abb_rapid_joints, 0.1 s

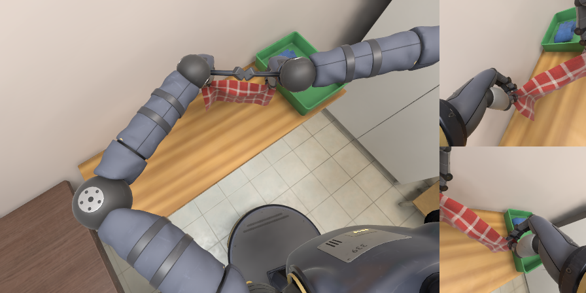R joints 107 17 -108 98 66 -83 104, 580 -40 166, 4 -2 -100, 94 -35 4, 0, tips 14 42 122, 23 52 125, 6 53 124, -10 43 56, -22 42 51. L joints 93 40 -91 91 70 -57 37, 648 142 166, 4 -2 -100, -93 35 -5, 0, tips 15 -44 122, 24 -54 125, 5 -52 124, -10 -43 56, -22 -42 51. Torso joints 638. Base. Camera 228 238 751, 33 -10 -94, -32 -95 -1
T_ROB_R: MoveAbsJ [107.4,17.0,-108.1,97.8,65.6,-83.0,104.3], vmax, fine, tool0;
T_ROB_R: g_MoveTo 0.0;
T_ROB_R: Set_thumb [13.7,41.6,122.5];
T_ROB_R: Set_index [23.0,51.7,124.5];
T_ROB_R: Set_middle [6.0,53.2,123.9];
T_ROB_R: Set_ring [-9.8,42.8,56.2];
T_ROB_R: Set_little [-21.9,42.0,50.8];
T_ROB_L: MoveAbsJ [92.8,40.1,-90.9,90.8,69.7,-57.2,36.5], vmax, fine, tool0;
T_ROB_L: g_MoveTo 0.0;
T_ROB_L: Set_thumb [14.8,-43.7,122.3];
T_ROB_L: Set_index [23.5,-53.7,124.7];
T_ROB_L: Set_middle [4.6,-52.5,123.8];
T_ROB_L: Set_ring [-10.1,-43.0,56.0];
T_ROB_L: Set_little [-21.9,-41.6,51.1];
Set_torso [637.9];
Set_base [0.0,0.0,0.0];

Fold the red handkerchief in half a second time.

T_ROB_R: MoveAbsJ [106.5,19.1,-108.5,94.9,63.0,-74.8,93.7], vmax, fine, tool0;
T_ROB_R: Set_thumb [17.9,63.9,111.9];
T_ROB_R: Set_index [20.3,40.8,119.5];
T_ROB_R: Set_middle [5.3,43.1,118.6];
T_ROB_R: Set_ring [-9.9,43.0,56.1];
T_ROB_R: Set_little [-21.5,42.0,50.7];
T_ROB_L: MoveAbsJ [93.1,39.9,-91.7,93.5,62.5,-61.3,49.6], vmax, fine, tool0;
T_ROB_L: Set_thumb [18.4,-65.0,112.1];
T_ROB_L: Set_index [21.3,-42.3,119.6];
T_ROB_L: Set_middle [5.2,-42.3,118.9];
T_ROB_L: Set_ring [-10.2,-43.1,56.3];
T_ROB_L: Set_little [-21.1,-41.6,51.4];
